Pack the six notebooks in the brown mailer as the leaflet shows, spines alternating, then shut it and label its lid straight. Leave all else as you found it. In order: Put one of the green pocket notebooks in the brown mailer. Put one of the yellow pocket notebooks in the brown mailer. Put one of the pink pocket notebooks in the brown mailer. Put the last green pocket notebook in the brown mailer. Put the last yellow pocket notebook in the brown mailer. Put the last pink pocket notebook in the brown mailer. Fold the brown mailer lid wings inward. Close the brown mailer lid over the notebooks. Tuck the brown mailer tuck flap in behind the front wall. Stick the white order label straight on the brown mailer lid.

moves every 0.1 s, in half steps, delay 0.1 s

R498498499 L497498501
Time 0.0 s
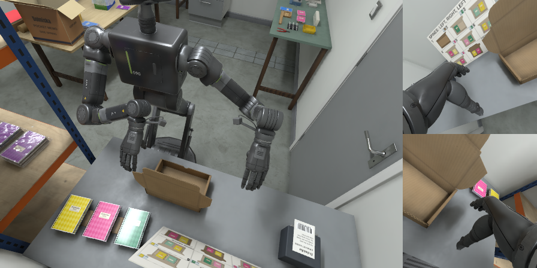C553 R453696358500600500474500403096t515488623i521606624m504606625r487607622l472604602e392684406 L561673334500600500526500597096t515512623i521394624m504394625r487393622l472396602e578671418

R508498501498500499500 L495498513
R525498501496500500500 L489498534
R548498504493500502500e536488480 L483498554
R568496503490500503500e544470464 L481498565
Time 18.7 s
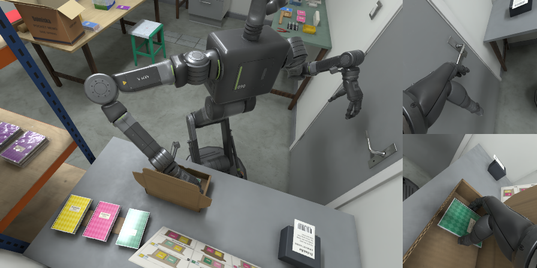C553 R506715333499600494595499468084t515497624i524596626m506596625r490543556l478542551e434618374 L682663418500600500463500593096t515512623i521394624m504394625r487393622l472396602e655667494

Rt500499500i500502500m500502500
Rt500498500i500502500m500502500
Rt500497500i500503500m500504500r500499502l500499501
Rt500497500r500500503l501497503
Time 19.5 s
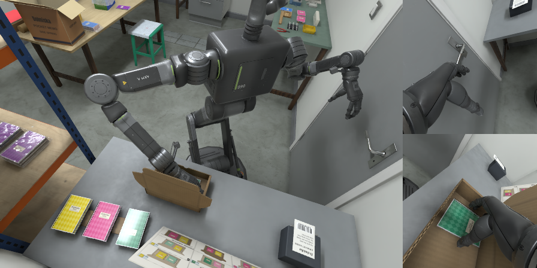C553 R506715333499600494595499468094t515492624i524601626m506601625r490541562l479539555e434618374 L682663418500600500463500593096t515512623i521394624m504394625r487393622l472396602e655667494

hold
hold
R501476498r500499501l501500502
R501452498500502500500
R500430500500504500500
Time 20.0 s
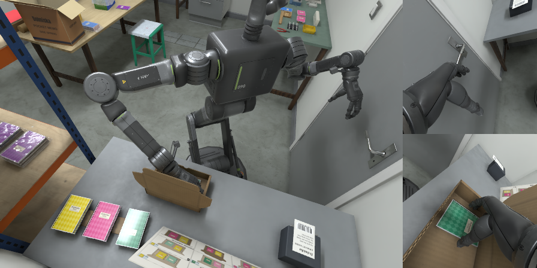C553 R506712332499600494595499468094t515492624i524601626m506602625r490540564l479539558e433618375 L682663418500600500463500593096t515512623i521394624m504394625r487393622l472396602e655667494

R493420506500510500500t500499500i500501500m500501500
R469426524500536500500r500500501
R439440545500560500500t500499500i500502500m500501500l500500501
R414452559500570500500m500501500
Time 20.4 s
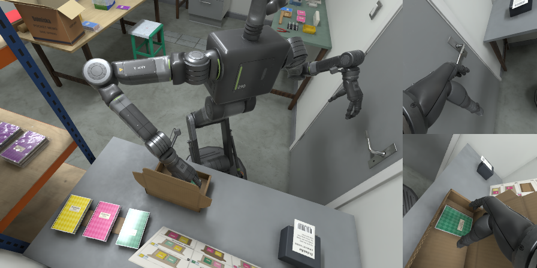C553 R502696336498600494587499452096t515491624i524602625m506602625r490540565l479539559e428617391 L682663418500600500463500593096t515512623i521394624m504394625r487393622l472396602e655667494

R400456563500568500500t500499500m500501500
R390462560502566501500m500501500
R384466553502566501500t500499500i500502499m500501500
R378472542502568501500m500501500e550452623
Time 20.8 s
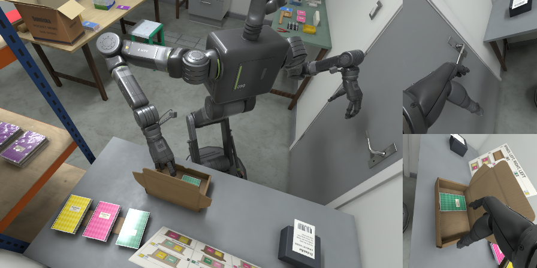C553 R480688349496600496554498416096t515490624i524602626m506603625r490540566l479539560e429615429 L682663419500600500463500593096t515512623i521394624m504394625r487393622l472396602e655667494

R375476528500572500500t500499500i500503499m500501500e544436580
R370480509502578501500m500501500e528444543
R374486491502578501500t500499500i500505499m500501500e511474515
R381492470500580500500t500499500m500501500e494522493
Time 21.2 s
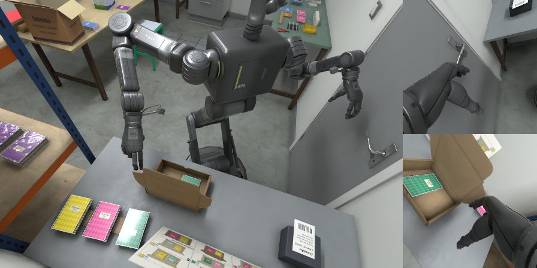C553 R453683354495600499503499400096t515489624i524602626m506604625r490540566l479539560e437604447 L683664418500600500463500593096t515512623i521394624m504394625r487393622l472396602e655667494

R388500451499582502500m500501500
R398506432499582502500
R403512419502584501500i500501500
R411516404502584501500
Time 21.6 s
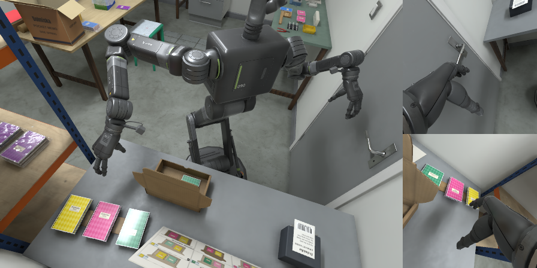C553 R430683344495600502446499416096t515489623i524605624m506605625r490540566l479539560e433612441 L682663418500600500463500593096t515512623i521394624m504394625r487393622l472396602e655667494

R421520395501582503500e466534353
R425524391501582503500e479526335
R431528393501582503500
R434526401499578502500
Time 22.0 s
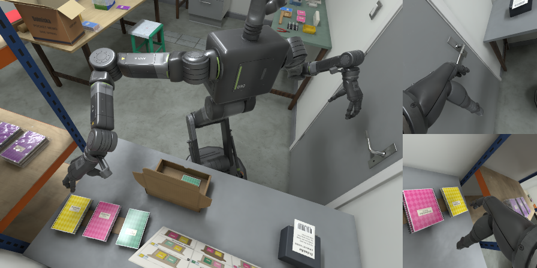C553 R413688323498600505408500461096t515488623i524606624m506605625r490540566l479539560e427620411 L682663418500600500463500593096t515512623i521394624m504394625r487393622l472396602e655667494

R438526411501574503500
R446520429501562503500
R459512447501548503500
R478506470499530502500
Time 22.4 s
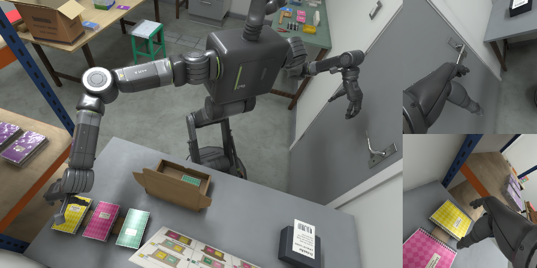C553 R400694307500600506401500510096t515488623i524606624m506605625r490540566l479539560e432617378 L682663418500600500463500593096t515512623i521394624m504394625r487393622l472396602e655667494

R494500487
hold
hold
hold
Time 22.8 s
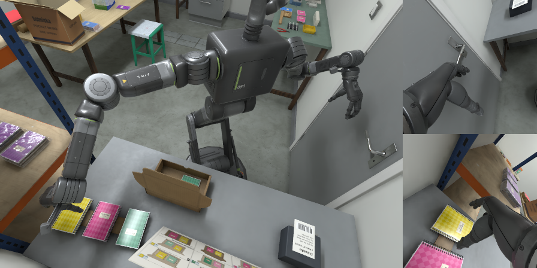C553 R398694305500600505402499519096t515488623i524606624m506605625r490540566l479539560e436616369 L682663418500600500463500593096t515512623i521394624m504394625r487393622l472396602e655667494

hold
R504498495
R504496495
hold
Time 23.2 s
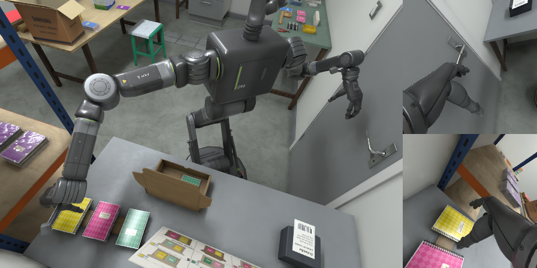C553 R398694304500600505402499519096t515488623i524606624m506605625r490540566l479539560e436616369 L682663418500600500463500593096t515512623i521394624m504394625r487393622l472396602e655667494

hold
hold
R503516499
R502538501
R502556501
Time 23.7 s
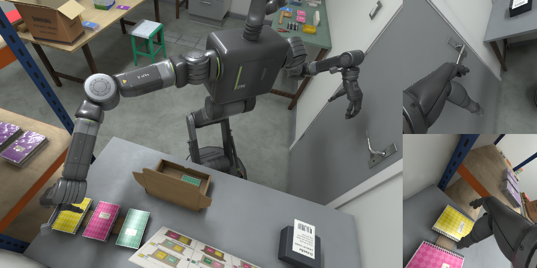C553 R398695304500600505402499519096t515488623i524606624m506605625r490540566l479539560e436616368 L682663418500600500463500593096t515512623i521394624m504394625r487393622l472396602e655667494

R499562502
R500552500
R502536501
R503516499e504512495
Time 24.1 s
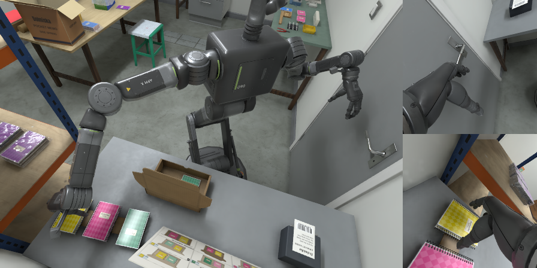C553 R398708305500600506402499519096t515488623i524606624m506605625r490540566l479539560e440618363 L682663418500600500463500593096t515512623i521394624m504394625r487393622l472396602e655667494

hold
hold
Rt500506501i500497501m500497500
Rt500509501i500492501m500492500
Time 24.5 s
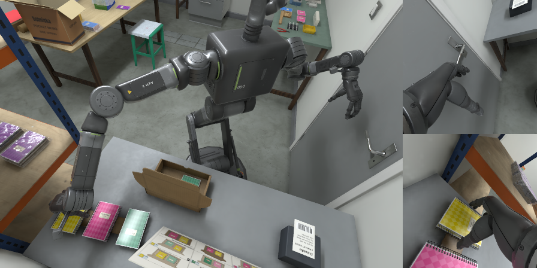C553 R398710305500600505402499519096t515488623i524606624m506605625r490540566l479539560e440620362 L682663418500600500463500593096t515512623i521394624m504394625r487393622l472396602e655667494

Ri500489501m500489500
Rt500502500i500495500m500495500
Rt500503501i500501500m500501500
Rt500508501i500501500m500499500r500500499l500500499
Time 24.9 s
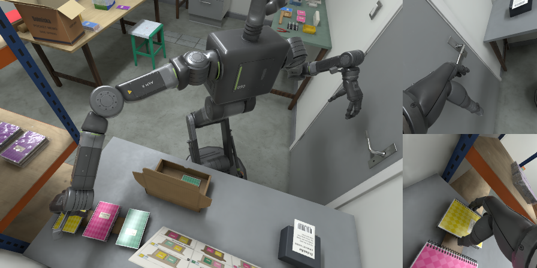C553 R398710305500600505402499519086t515495624i524596625m506597625r490540566l479539560e440620362 L682663418500600500463500593096t515512623i521394624m504394625r487393622l472396602e655667494

Rt500512502i500497501m500497500r500500497l500500498
Rt500508501i500497501l500500497
Rt500508501i500496501m500495500r500500497
Rt500509501i500495501m500494500r500501498l501501498
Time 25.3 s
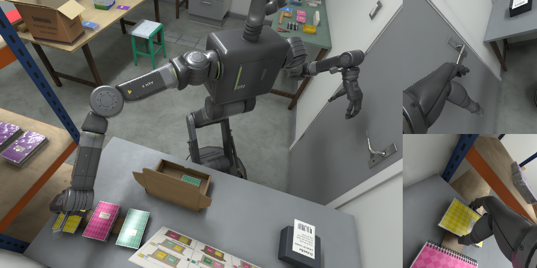C553 R398710305500600505402499519085t515498625i524598626m506598625r490540563l479539558e440620362 L682663418500600500463500593096t515512623i521394624m504394625r487393622l472396602e655667494

Rt500510501r500501498l501501498
Rt500512501i500494501m500493500r500501498
Rt501513501r499501497l500500498
R502498501t501514501i499493501m500492500l500500498
Rt501516501r500501498
R500498500
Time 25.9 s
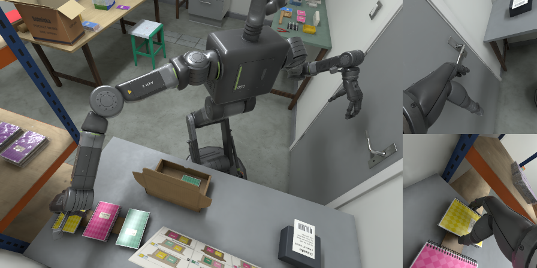C553 R398710305500600505402499519084t515499625i524597626m506597625r490541559l479540554e440620362 L682663418500600500463500593096t515512623i521394624m504394625r487393622l472396602e655667494

Rt500518501i500492501m500491500r500501498l500501498
hold
hold
R503486499
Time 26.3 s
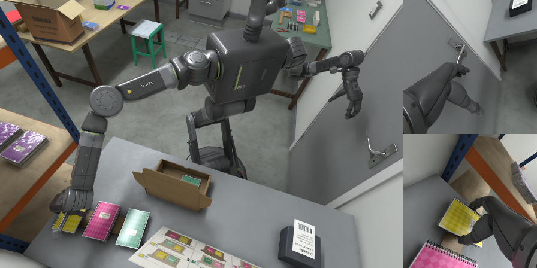C553 R397710305500600505402499519083t515499625i524597626m506597625r490542557l478541552e440620362 L682663418500600500463500593096t515512623i521394624m504394625r487393622l472396602e655667494

R502474501r500501499l500501499
R506458502499488502500
R510450508500474500500
R519452523500452500500
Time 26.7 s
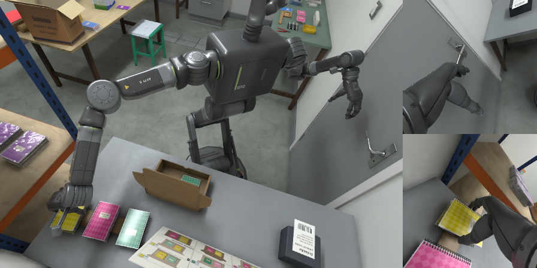C553 R398704305499600505401499513083t515499625i524597626m507597625r490543556l478542551e438618366 L682663418500600500463500593096t515512623i521394624m504394625r487393622l472396602e655667494

R531462542502432501500
R547468560500422500500
R559470573500422500500
R570474584500422500500
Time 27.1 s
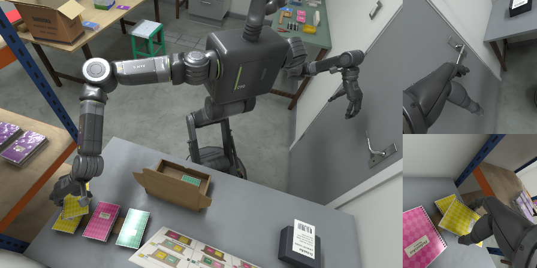C553 R404696315497600505406498466083t515499625i524597626m507597625r490543556l478542551e428616390 L682663418500600500463500593096t515512623i521394624m504394625r487393622l472396602e655667494

R577476589501422498500
R584478591501420498500e515470641
R588482589501422498500
R591486586501422498500
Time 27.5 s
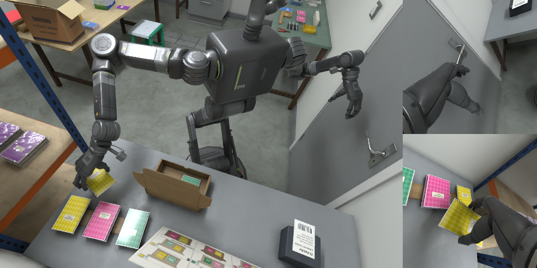C553 R420691334494600502439498420083t515499625i524597626m507597625r490543556l478542551e427611420 L682663418500600500463500593096t515512623i521394624m504394625r487393622l472396602e655667494

R591488579503420499500
R591490568503422497500
R591492558501422496500
R590498544501424496500
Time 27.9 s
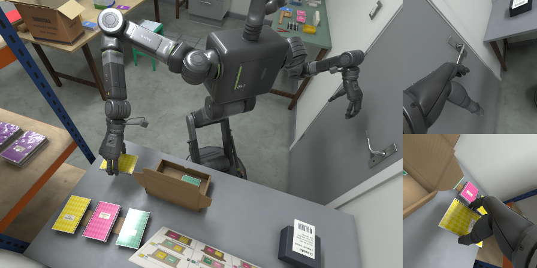C553 R438689351493600499493499400083t515499625i524597626m507597625r490543556l478542551e433596436 L682663418500600500463500593096t515512623i521394624m504394625r487393622l472396602e656667494

R591502532501424496500
R592506517503422497500
R594510503503420499500
R593516487503422499500
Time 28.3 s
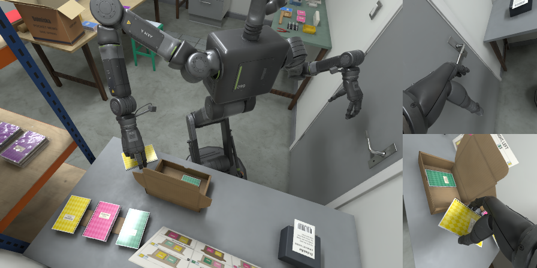C553 R457689356494600496548499412083t515499625i524597626m507597625r490543556l478542551e436578423 L682663418500600500463500593096t515512623i521394624m504394625r487393622l472396602e656667494

R595518473501424498500
R593520461501430498500
R587520455501438498500
R572518460501452498500
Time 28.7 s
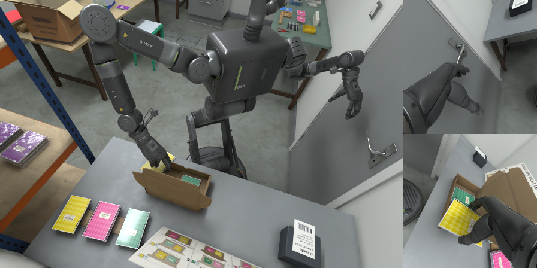C553 R477693351497600495586500449083t515499625i524597626m507597625r490543556l478542551e437576396 L682663418500600500463500593096t515512623i521394624m504394625r487393622l472396602e656667494

R554514468500466500500
R529506481500482500500
hold
hold
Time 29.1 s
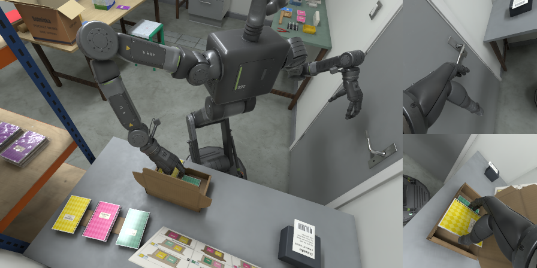C553 R487695345499600495595500469083t515499625i524597626m507597625r490543556l478542551e440579380 L682663418500600500463500593096t515512623i521394624m504394625r487393622l472396602e655667494

hold
hold
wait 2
R501500496
hold
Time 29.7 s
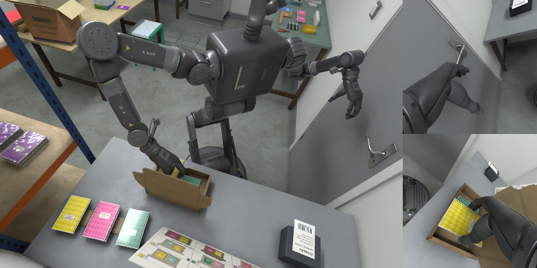C553 R487695345499600495595499469083t515499625i524597626m507597625r490543556l478542551e440579380 L682663418500600500463500593096t515512623i521394624m504394625r487393622l472396602e655667494

hold
hold
R498512488
R495528479500502500500
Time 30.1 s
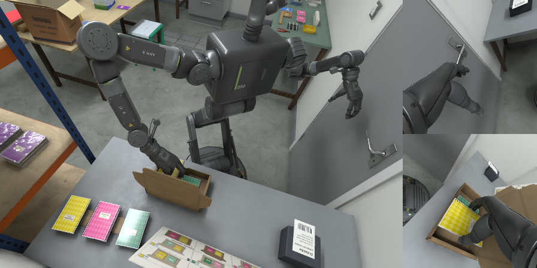C553 R487696345499600495595499468083t515499625i524597626m507597625r490543556l478542551e439580379 L682663418500600500463500593096t515512623i521394624m504394625r487393622l472396602e655667494

R495546474t502517501i499493501
R494558476500502500500
R495558485
R499550491
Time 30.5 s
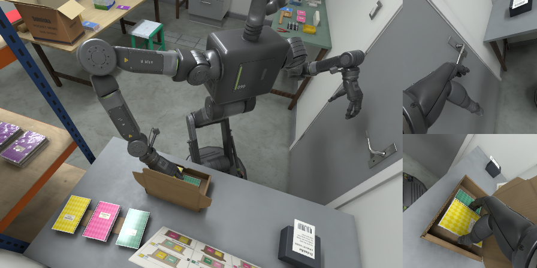C553 R485706340499600495594499467083t516499625i524597626m506597625r490543556l478542551e437589375 L682663418500600500463500593096t515512623i521394624m504394625r487393622l472396602e655667494

R501538496
R501526498t500513501i500494501m500493501
R501512498t500504500i500498500m500498500
Rt500499500i500501500m500501500
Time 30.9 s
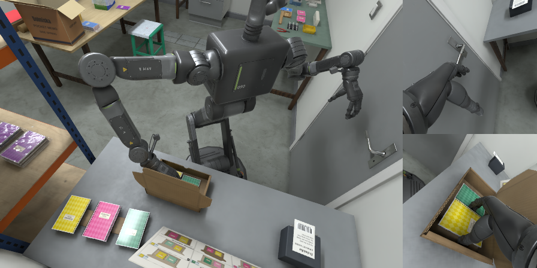C553 R485714340499600495594499467083t516499625i524597626m506597626r490543556l478542551e435598374 L682663418500600500463500593096t515512623i521394624m504394625r487393622l472396602e655667494

Rt500499500i500501500m500501500
Rt500498501i500502501m500502500
Rt500498500i500502500m500503500
Rt500497500i500502500m500503500r500499502l500499501
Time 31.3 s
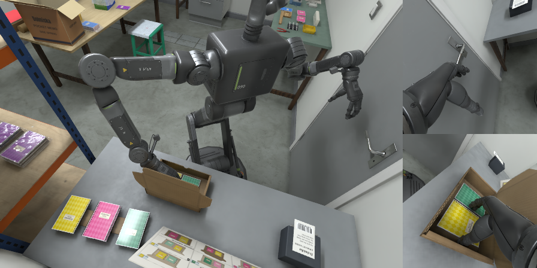C553 R485714340499600494594499467089t516496625i524600626m506599625r490543556l478542551e435599374 L682663418500600500463500593096t515512623i521394624m504394625r487393622l472396602e655667494

Rr500498503l500498504
Rt499497500r500497505l501497504
Rr500499506l501499505
hold
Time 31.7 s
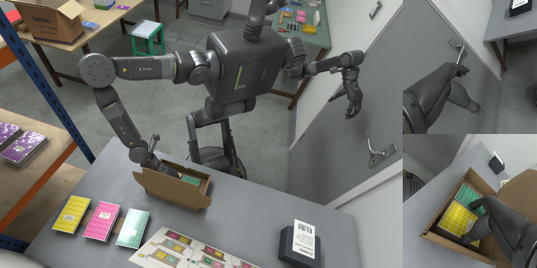C553 R485714340499600494594499467093t516493625i524601626m507601625r490540560l478539555e435599374 L682663418500600500463500593096t515512623i521394624m504394625r487393622l472396602e655667494

Rr500500502l500500503
Rr500500501
R501496498
R503478499r500500502
R503454499i500501500l501500501
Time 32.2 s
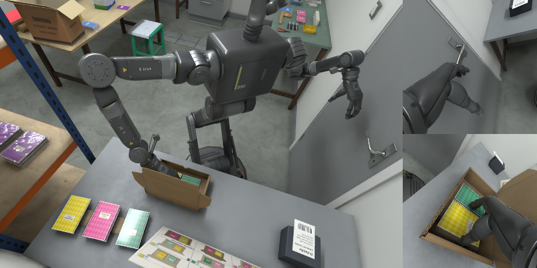C553 R485714340499600494594499467094t515492624i524601626m507601625r490541564l478539558e435598374 L682663418500600500463500593096t515512623i521394624m504394625r487393622l472396602e655667494

R500428500
R495412507t500499500m500501500
R482404529500500500500i500501500l500500501
R466400553t500499500m500502500
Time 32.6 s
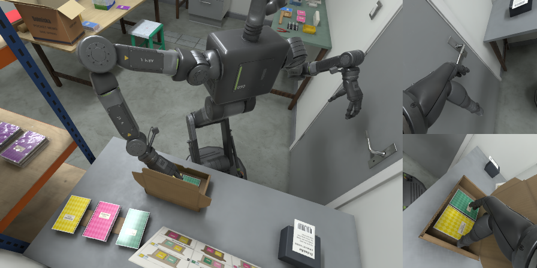C553 R485700341499600494594499467095t515492624i524601626m507602625r490541565l479539559e439584376 L682663418500600500463500593096t515512623i521394624m504394625r487393622l472396602e655667494

R452396563t500499500r500500501
R445396562500498500500t500499500i500502500
R438394553t500499500
R434398541503496499500t500498500m500501500
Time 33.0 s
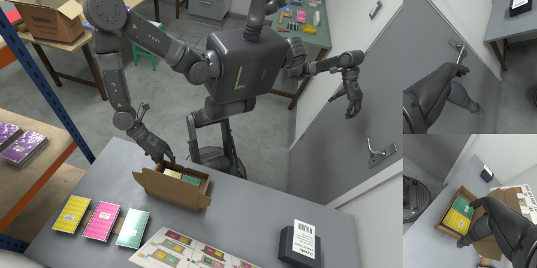C553 R475679353499600493595499467096t515491624i524603625m507603625r490541566l479539560e448561392 L682663418500600500463500593096t515512623i521394624m504394625r487393622l472396602e655667494

R438412521e540454561
R445428504503496499500e490504601
R446438496502496501500e455544629
R430444476i500503499m500501500e455550581
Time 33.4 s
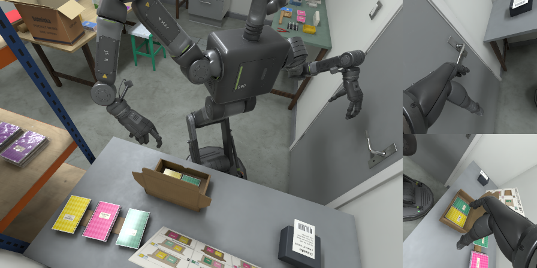C553 R463659358500600493595498470096t515489623i524603625m507604626r490541566l479539560e455552408 L683664418500600500463500593096t515512623i521394624m504394625r487393622l472396602e655667494

R417446443501496503500i500502500e467534502
R420468408502494501500t500499500i500503499m500501500
R431496387502494501500m500501500
R442528380502494501500i500501500
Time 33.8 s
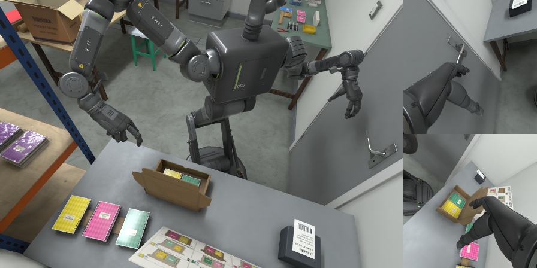C553 R447649348499600494596499473096t515489623i524604625m507605626r490541566l479539560e446560413 L682664419500600500463500593096t515512623i521394624m504394625r487393622l472396602e655667494

R450550383500494500500
R459570391
R465582398497496501500
R470592406499494502500
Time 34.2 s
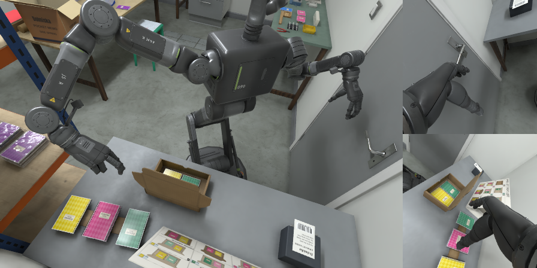C553 R436658324500600495597498476096t515488623i524605624m507606626r490541566l479539560e438576391 L682663418500600500463500593096t515512623i521394624m504394625r487393622l472396602e655667494

R474600412499494502500
R479598427
R483588446497498501500
R482578458e510652470
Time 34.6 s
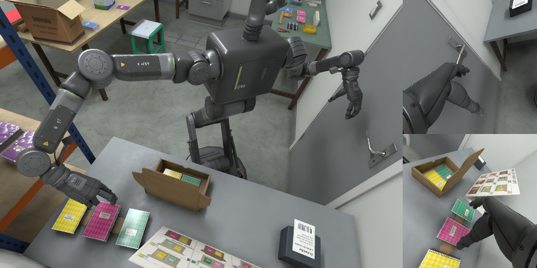C553 R430678306500600495598499480096t515488623i524605624m507606626r490541566l479539560e434604375 L682663418500600500463500593096t515512623i521394624m504394625r487393622l472396602e655667494

R485566466497498501500e527628465
R497550469
R501530481
R503510493501498503500
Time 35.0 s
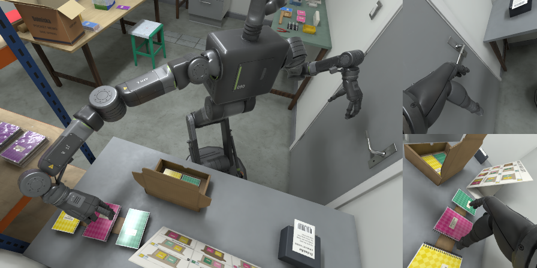C553 R427693300501600494598498480096t515488623i524605624m507606626r490541566l479539560e438630368 L682663418500600500463500593096t515512623i521394624m504394625r487393622l472396602e655667494

hold
hold
hold
hold
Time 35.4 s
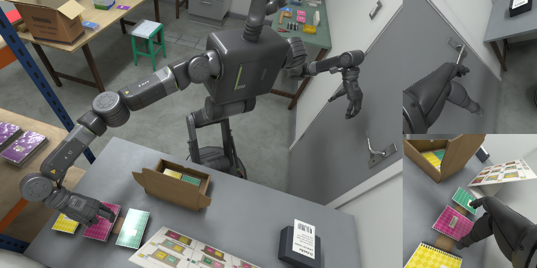C553 R427694299500600494598499481096t515488623i524605624m507606626r490541566l479539560e440631366 L682663418500600500463500593096t515512623i521394624m504394625r487393622l472396602e655667494

R503496497
hold
hold
hold
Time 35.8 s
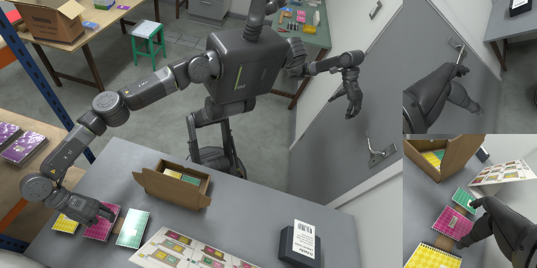C553 R427694299500600494598499481096t515488623i524605624m507606626r490541566l479539560e439631366 L682663418500600500463500593096t515512623i521394624m504394625r487393622l472396602e655667494

R503516499
R503538499
R503556497499500502500
R503562497499502502500
